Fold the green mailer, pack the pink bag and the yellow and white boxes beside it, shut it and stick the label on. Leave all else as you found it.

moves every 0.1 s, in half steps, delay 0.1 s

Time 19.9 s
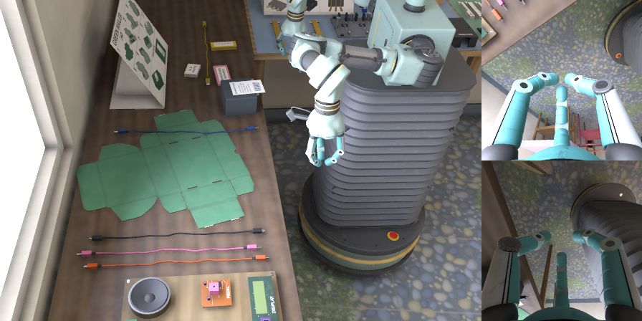C544 R553749663500600500590500455037t500473647i523513647m477513647e564687732 L560715480508599486486516598012t500514647i512493646m488493646e551680554

L540478462473488484500
L540474459470488483500e496554482
L540468459467488482500e498562477
L540464459465488481500e499566478
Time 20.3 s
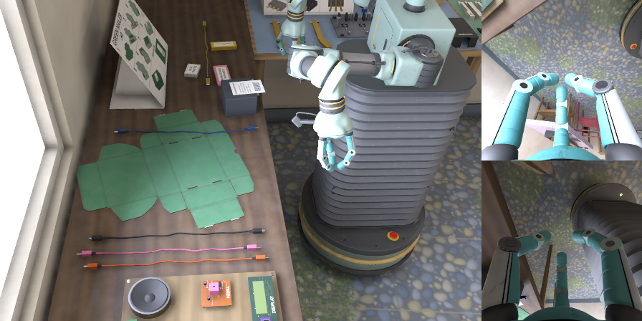C544 R553749663500600500590500455037t500473647i523513647m477513647e564687732 L567711473519594470482533593012t500514647i512493646m488493646e551689551

L540458464462488480500e500566480
R502496499 L538450467459490477500e503572483
L533446471458490476500e506574480
L527440477454494473500e509576481
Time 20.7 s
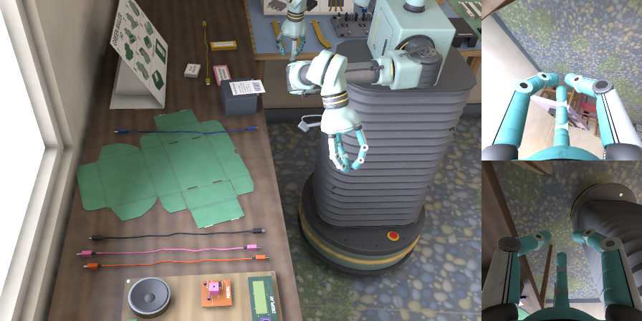C544 R553748663500600500590500455037t500473647i523513647m477513647e564687732 L573703466532581451482556581012t500514647i512493646m488493646e551700547

L518436483452494472500e512580479
L511432490450498468500e517586479
L501430497447500467500e522590476
L492428506444502464500e528592474
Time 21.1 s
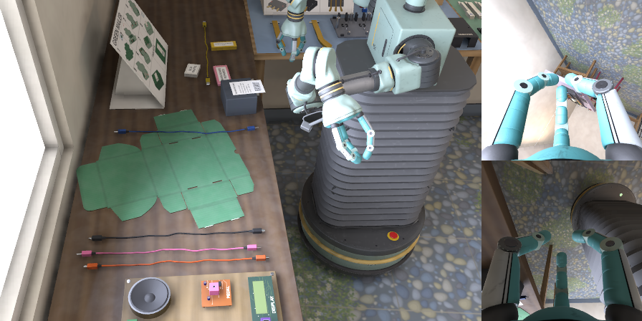C544 R553748663500600500590500455037t500473647i523513647m477513647e564687732 L576691463546557432492579561012t500514647i512493646m488493646e554714544

L480428514441504464500e535596471
L468430522438508458500e545600464
L458434528435510455500e555602457
L446440536432514450500e568604446
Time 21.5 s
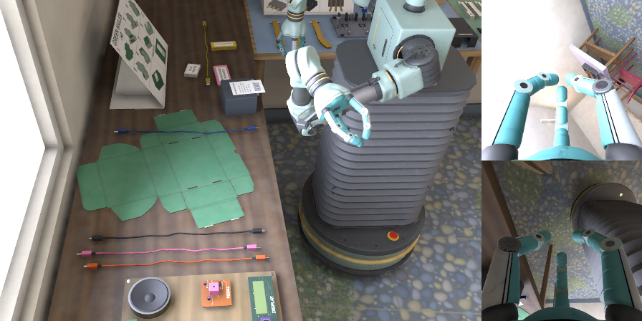C544 R553748663500600500590500455037t500473647i523513647m477513647e564687732 L571678466552518416514595529012t500514647i512493646m488493646e560730538

L433450545428516445500e583602437
L419462553425520438500e598598426
L405482562425526434500e612590419
L392510572424530427500e624578416
